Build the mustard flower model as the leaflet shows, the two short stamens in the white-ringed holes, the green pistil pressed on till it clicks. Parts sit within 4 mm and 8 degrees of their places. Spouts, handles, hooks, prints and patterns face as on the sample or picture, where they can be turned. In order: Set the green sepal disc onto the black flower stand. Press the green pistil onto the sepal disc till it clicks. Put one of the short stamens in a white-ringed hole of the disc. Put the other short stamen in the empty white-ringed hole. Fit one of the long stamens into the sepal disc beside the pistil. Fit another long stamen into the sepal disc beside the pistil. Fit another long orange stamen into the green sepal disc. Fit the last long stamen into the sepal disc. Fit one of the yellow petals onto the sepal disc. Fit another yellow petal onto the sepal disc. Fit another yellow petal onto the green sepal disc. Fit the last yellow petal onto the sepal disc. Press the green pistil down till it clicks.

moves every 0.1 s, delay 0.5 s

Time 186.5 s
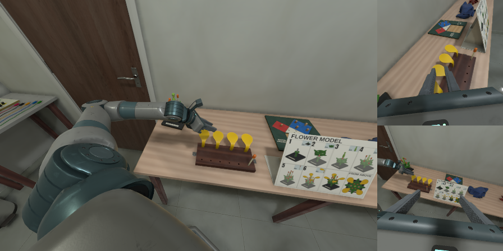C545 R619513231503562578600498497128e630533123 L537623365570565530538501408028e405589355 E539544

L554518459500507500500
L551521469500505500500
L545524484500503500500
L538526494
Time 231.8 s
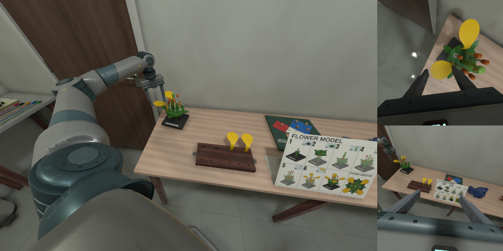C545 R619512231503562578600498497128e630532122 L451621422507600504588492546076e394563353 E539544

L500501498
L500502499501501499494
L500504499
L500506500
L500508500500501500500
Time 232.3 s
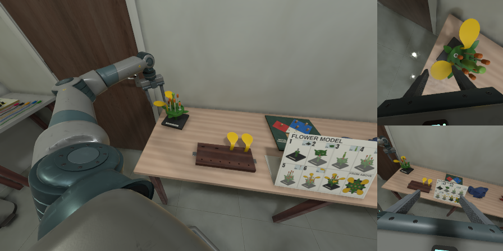C545 R619512231503562578600498497128e630532122 L451621422507600504588492546073e393563353 E539544

L501510500
L501511500
L500512499
L500512499
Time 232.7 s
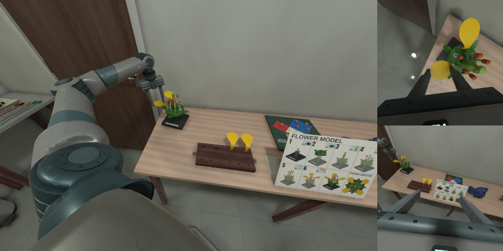C545 R619512231503562578600498497128e630532122 L451622422507600505589491546062e393563352 E539544

L499512499
L499511500
L500511500
hold
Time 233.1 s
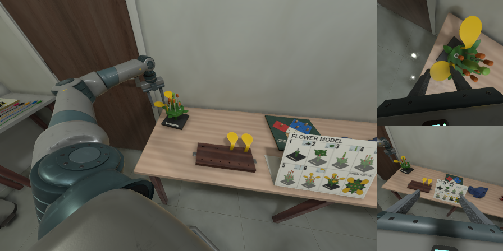C545 R619512231503562578600498497128e630532123 L451625422507600504589491545062e393564352 E539544

hold
L501505500
L501501500
L501496499
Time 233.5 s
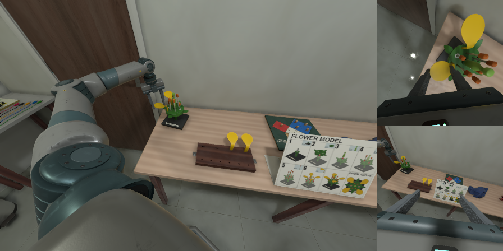C545 R619512231503562578600498497128e630532123 L451627422508600505589490545062e393564352 E539544

L500492499
L499488498
L498485498
L498484498
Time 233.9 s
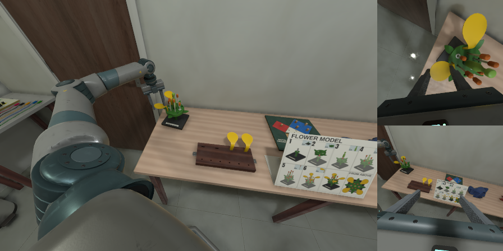C545 R619512231503562578600498497128e630532123 L451628422508600505589491545062e393564352 E539544

L498488498
hold
hold
hold
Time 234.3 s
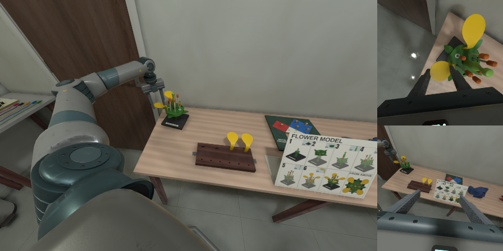C545 R619512231503562578600498497128e630532122 L450626422507600504589491545062e393564352 E539544

hold
hold
hold
L500498499500500500514
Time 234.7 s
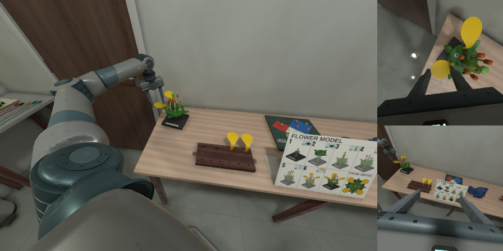C545 R619512231503562578600498497128e630532122 L450623422507600505589491545062e393563352 E539544

hold
L500497499
L500496499
L500489498
L503482496501501500500
L517475490502502500500
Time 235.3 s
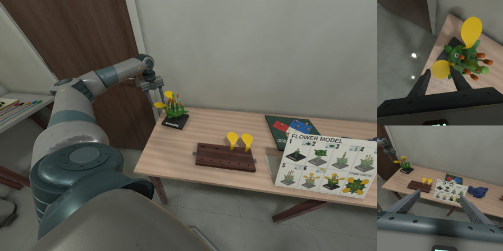C545 R619512231503562578600498497128e630532122 L450623422507600504589491545076e393563352 E539544

L534473483504504501500
L550477476505506502500
L561481473506507502500
L566485471506508502500
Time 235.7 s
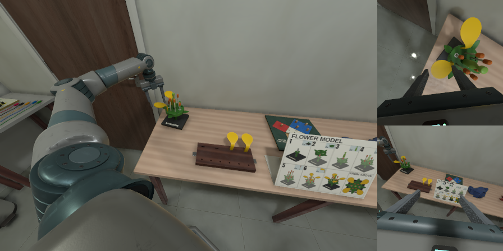C545 R619512231503562578600498497128e630532122 L450621421507600504589491545076e393563352 E539544

L568486471506508502500
L568487470506508502500
L568488470506508502500
L569490470507509502500e549507523
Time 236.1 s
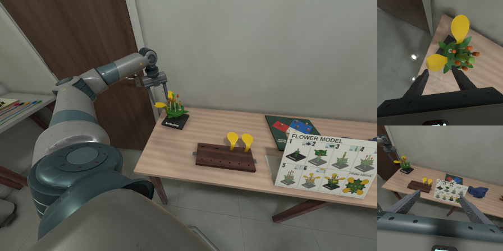C545 R619512231504562578600498497128e630532122 L458614418507599508590491542076e395563354 E539544

L569492470507509502500
L569496470507509502500e555501521
L570499470507508502500e557497520
L569502470506508502500e559490518
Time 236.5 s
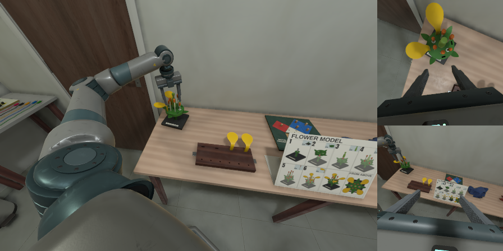C545 R619512231503562578600498497128e630532122 L479610409505599514594491533076e404566360 E539544

L569504470506508502500e561490516
L568507470506508502500e562485514
L568511471507508502500e564489511
L567514471507508502500e567496507
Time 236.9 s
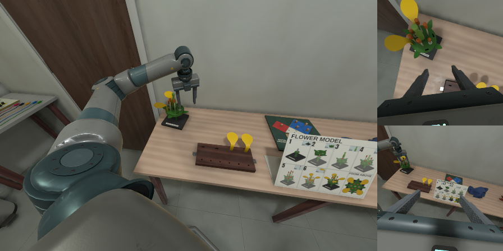C545 R619513231504562578600498497128e630533122 L501608400504598521597491523076e420568367 E539544

L567516471507508502500e568502503
L567519471506508502500e568498500
L566522472506509502500e569499496
L565523472506508502500e570501492
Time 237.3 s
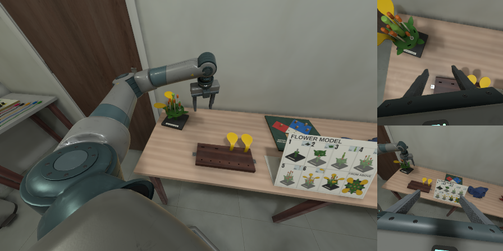C545 R619513231504562578600498497128e630533122 L523610391503596527599493514076e439566373 E539544

L565524472507508501500
L565525472507508501500
L564526472507508501500
L563527473506508501500
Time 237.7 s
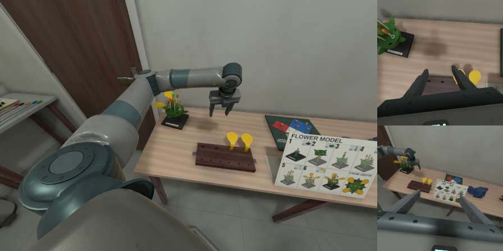C545 R619512231503562578600498497128e629532122 L547615382503594535600495504076e465563374 E539544

L559531475506508501500
L545540485504506501500
L528548497
L513549509
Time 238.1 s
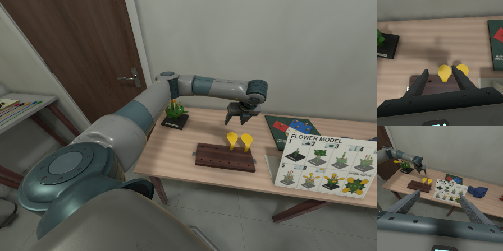C545 R619513231503562578600498497128e629533122 L568623373504591541600498495076e487566370 E539544

L504546516501501499500
L501537518
L500529515
L500517510
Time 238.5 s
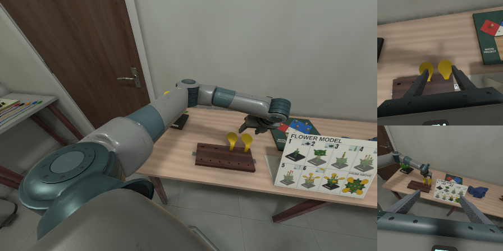C545 R619513231503562578600498497128e629533123 L586634367505589546599501488076e503573364 E539544

L499508504
hold
L498500500
hold
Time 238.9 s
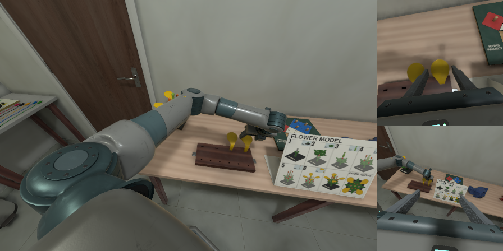C545 R618513231503562578600498497128e629532122 L589648371505588546599501487076e503580362 E539544

hold
hold
hold
hold
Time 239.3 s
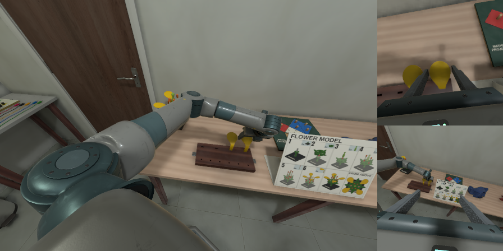C545 R619513231503562578600498497128e629533123 L589652373506588547599500487076e503581362 E539544

L498499500
L497499501
hold
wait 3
L499499500500500500497
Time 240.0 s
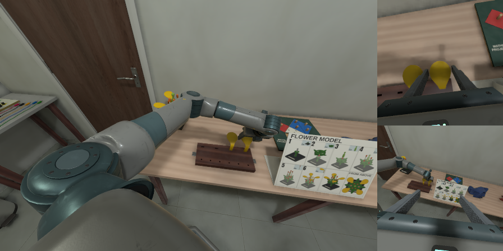C545 R619513231503562578600498497128e629533123 L589652373506588547599500487076e503581362 E539544

L499498500
hold
L499497499500500500497
L499497499
L499496499500500500497
L499491500e502492501
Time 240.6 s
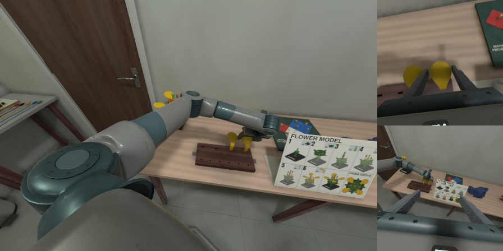C545 R619513231503562578600498497128e629533122 L588652373506588547599500487073e502581362 E539544

L499484500500500500497
L498476500
L498468500500500500497
L498459500
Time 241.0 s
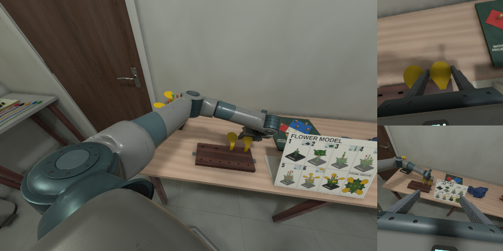C545 R619513231503562578600498497128e629533122 L589651373506588546599501487070e502581362 E539544

L496451503500501500500
L483451513500505500497
L468457526500509500500
L455466537500513499500
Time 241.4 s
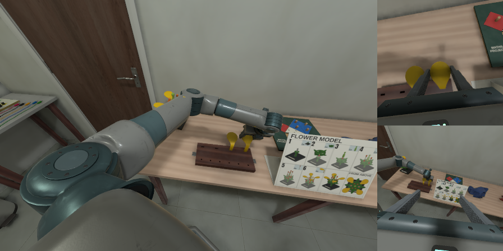C545 R619513231503562578600498497128e629533122 L589647373506588547599501487064e503578362 E539544

L447472544500516499497
L444477546501517499500
L443478547501518500500e421483516
L444479547501518500500
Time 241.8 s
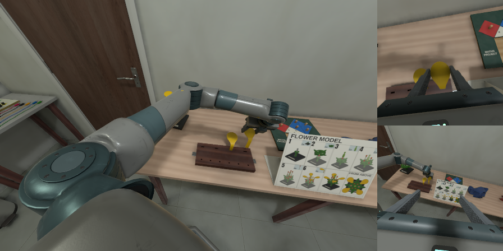C545 R619513231503562578600498497128e629533123 L588634374506588547599501485061e501570365 E539544

L444481547501517500497
L443484547500517499500
L442485547500517499500
L441487548501518499500
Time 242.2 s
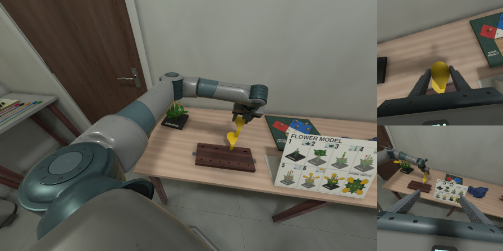C545 R618513231503562578600498497128e629533122 L573624386514588545595500470059e480565372 E539544

L441490548501518499500e433495490
L442492547501518499500e439495488
L442494547501518499500
L442496547501518499500
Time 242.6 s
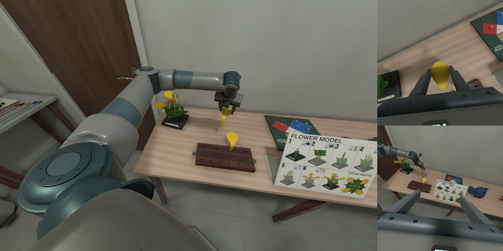C545 R619513231503562578600498497128e629533123 L554618403524588542587500450058e449560375 E539544

L441498548502518499500
L441499548502518500500
L441500547502518500500
L443502545502517500500
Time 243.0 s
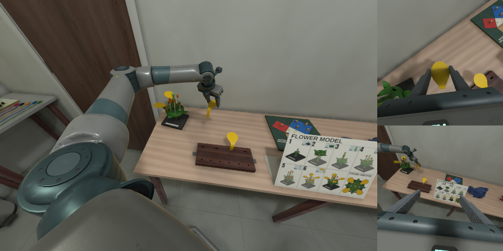C545 R619513231503562578600498497128e630533122 L536615418533587537575499434058e429558371 E539544

L447506542501516499500
L459512532501512499500
L473518520501508500500
L487515510
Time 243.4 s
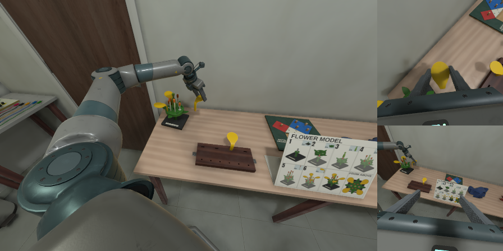C545 R619512231503562578600498497128e630533122 L520615431539587531563500422058e419559368 E539544

hold
L499503500501501500500
hold
hold
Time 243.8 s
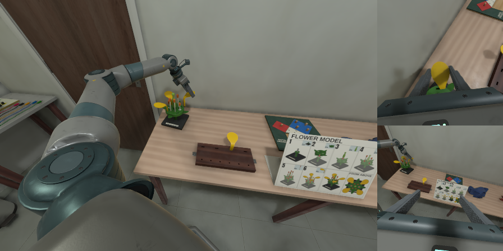C545 R619512231503562578600498497128e630533122 L503617444545586524548500412058e415561366 E539544

hold
hold
hold
hold
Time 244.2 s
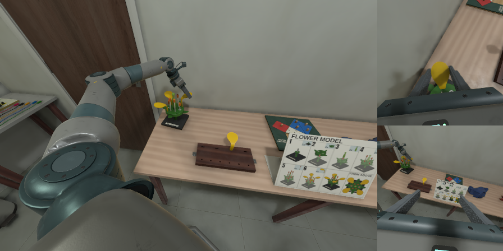C545 R619512231503562578600498497128e630533122 L500621447545586523545501411058e415562365 E539544

L500498498
hold
hold
L500499499
L500499499
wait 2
L500494499
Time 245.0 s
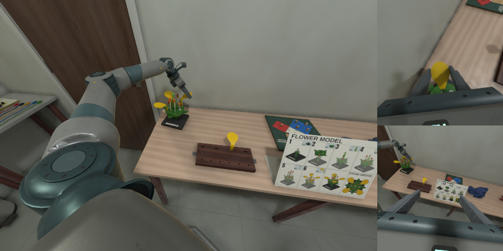C545 R619512231503562578600498497128e630533122 L500621447545586524545501411058e415562365 E539544

L500491499500500501500
L500492499
L500497499499501502500
hold
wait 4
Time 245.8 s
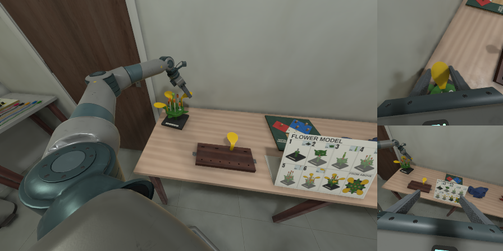C545 R619512231503562578600498497128e630533122 L500619447545586524545501411058e415562366 E539544

hold
hold
L499501499501499499500
L499503499
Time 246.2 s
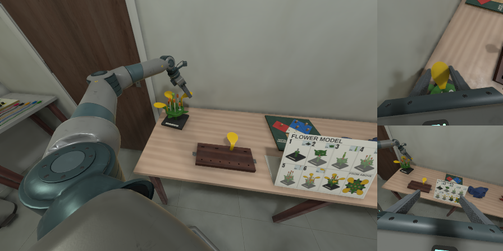C545 R619512231503562578600498497128e630533122 L500619447544587522544501410058e416562366 E539544

L499506499
L499506499e500499500
L500506499500500499500
L500506499501500499500
L500505497503500501500
L500504496505500502500
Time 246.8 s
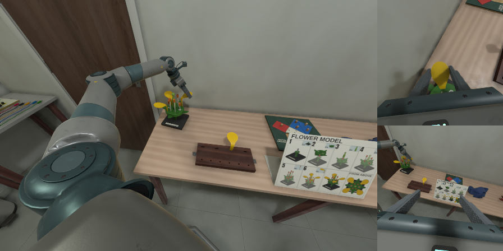C545 R619512231503562578600498497128e630533122 L500620447544587523545501411058e415562366 E539544

L500502495506500503500
L500501495505500503500
L498501499499500500500
L496502504492500497500
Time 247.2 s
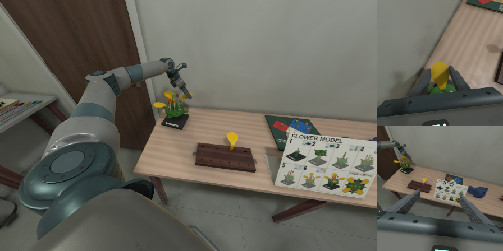C545 R619512231503562578600498497128e629532122 L500622447545586524545502411058e415561365 E539544

L495502507488500495500
L495502507488500495500
L497502503493500497500
L498501499500500500500
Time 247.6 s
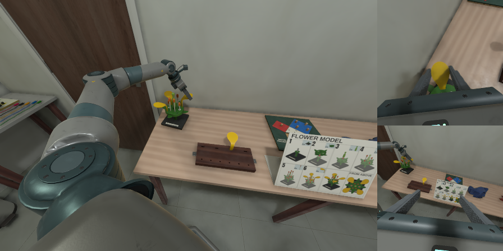C545 R619512231503562578600498497128e629532122 L501622446543586529544508411058e413561365 E539544

L499501495504500502500
L500500494506500503500
hold
hold
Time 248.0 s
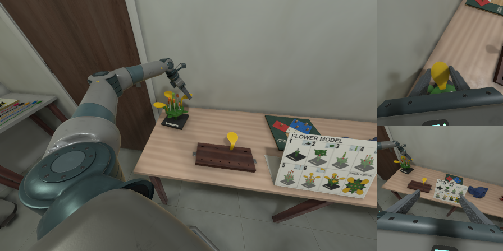C545 R619512231503562578600498497128e629532122 L500623448547586519545496411058e416562366 E539544

hold
hold
hold
hold
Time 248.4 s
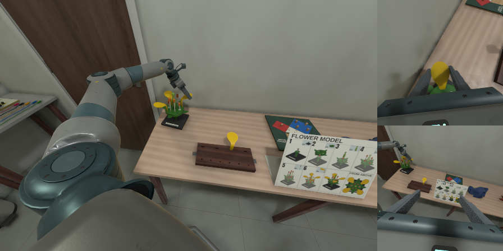C545 R619512231503562578600498497128e629532122 L500623447546586523545500410058e415562366 E539544

hold
L498500499500500500518
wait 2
L500499499
hold
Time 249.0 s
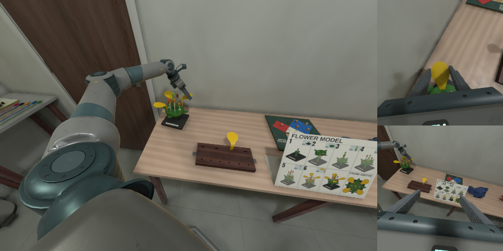C545 R619512231503562578600498497128e629532122 L500623447546586523545501410058e415562366 E539544

hold
L499494498
L496485497
L494475498499494501500
L493466498497484502500
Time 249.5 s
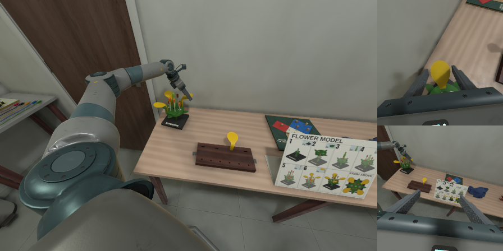C545 R619512231503562578600498497128e629532122 L500623447546586523545501410076e415562365 E539544

L494465500496473504500
L496470501494465504500
L498480503494461505500
L499489504494459505500
L500496505494458505500e532488512
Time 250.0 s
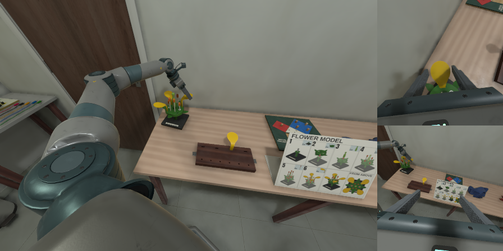C545 R619512231503562578600498497128e629532122 L499620446545586524545501411076e414561365 E539544

L500499505494458505500
L501500504493458505500
L501500502493458505500
L501501501493458505500
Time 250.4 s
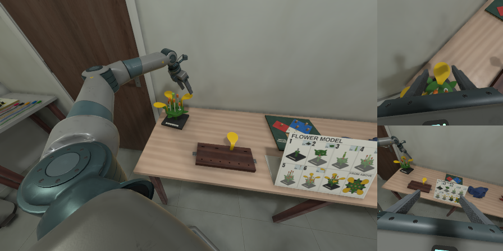C545 R619512231503562578600498497128e630532122 L498611447530590532575498434076e417556367 E539544

L500503501494459505500
L499508500494460505500
L498514498495462505500
L498520497495468504500
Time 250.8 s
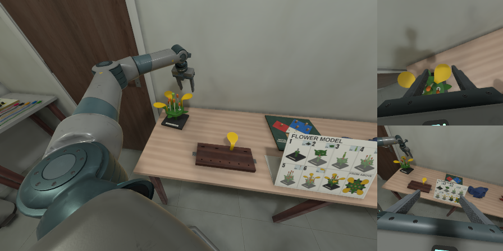C545 R619512231503562578600498497128e630532122 L498611449512593535595499469076e425553370 E539544

L498524497497477503500
L498521498498486502500
hold
hold
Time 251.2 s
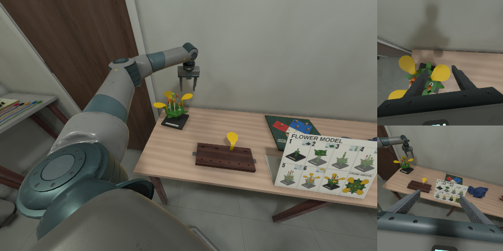C545 R619512231503562578600498497128e629533122 L498612450491596527598504518076e443552374 E539544

L499501498500499500500
hold
hold
hold
